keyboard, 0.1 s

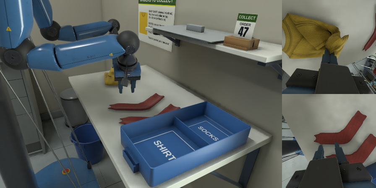R -54 328 719, -6 90 42, 99 0 16, 37. L -142 349 1063, 5 94 -33, 14 -34 -93, 5. Base. Camera 1257, 1 44 90, 100 -1 0

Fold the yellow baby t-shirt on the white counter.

L> w1 x5
